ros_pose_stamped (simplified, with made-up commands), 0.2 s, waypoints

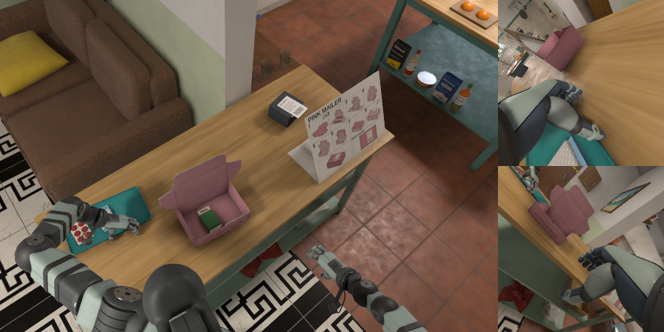R 453 -175 982, 20 28 -94, 54 77 35, 61, tips 12 2 104, 18 76 105, 3 76 105, -10 76 102. L 349 486 836, -11 -8 -99, -64 77 1, 76, tips 12 5 104, 17 -83 105, 3 -83 105, -11 -84 102. Base. Camera -6 -75 2120, 53 17 -83, 37 -93 5
right_pose: {position: {x: 0.4534, y: -0.1753, z: 0.9815}, orientation: {x: 0.295, y: 0.939, z: 0.167, w: 0.056}}
right_gripper: {position: 0.0612}
right_thumb: {thumb_x: 0.0124, thumb_y: 0.0024, thumb_z: 0.1041}
right_index: {index_x: 0.0178, index_y: 0.0763, index_z: 0.1053}
right_middle: {middle_x: 0.0034, middle_y: 0.0761, middle_z: 0.1050}
right_ring: {ring_x: -0.0105, ring_y: 0.0764, ring_z: 0.1020}
left_pose: {position: {x: 0.3490, y: 0.4856, z: 0.8361}, orientation: {x: 0.339, y: -0.938, z: 0.020, w: 0.064}}
left_gripper: {position: 0.0757}
left_thumb: {thumb_x: 0.0123, thumb_y: 0.0051, thumb_z: 0.1045}
left_index: {index_x: 0.0174, index_y: -0.0834, index_z: 0.1050}
left_middle: {middle_x: 0.0029, middle_y: -0.0831, middle_z: 0.1053}
left_ring: {ring_x: -0.0107, ring_y: -0.0839, ring_z: 0.1022}
base: {forward: 0.0000, left: 0.0000, turn_left: 0.000}

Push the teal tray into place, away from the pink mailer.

right_pose: {position: {x: 0.4537, y: -0.1753, z: 0.9816}, orientation: {x: 0.295, y: 0.939, z: 0.168, w: 0.057}}
right_gripper: {position: 0.0616}
right_thumb: {thumb_x: 0.0125, thumb_y: 0.0022, thumb_z: 0.1041}
right_index: {index_x: 0.0178, index_y: 0.0762, index_z: 0.1053}
right_middle: {middle_x: 0.0035, middle_y: 0.0763, middle_z: 0.1050}
right_ring: {ring_x: -0.0104, ring_y: 0.0766, ring_z: 0.1020}
left_pose: {position: {x: 0.3580, y: 0.5043, z: 0.8362}, orientation: {x: 0.351, y: -0.934, z: 0.021, w: 0.064}}
left_gripper: {position: 0.0762}
left_thumb: {thumb_x: 0.0123, thumb_y: 0.0044, thumb_z: 0.1045}
left_index: {index_x: 0.0177, index_y: -0.0839, index_z: 0.1051}
left_middle: {middle_x: 0.0029, middle_y: -0.0828, middle_z: 0.1053}
left_ring: {ring_x: -0.0109, ring_y: -0.0837, ring_z: 0.1022}
base: {forward: 0.0001, left: -0.0002, turn_left: 0.000}
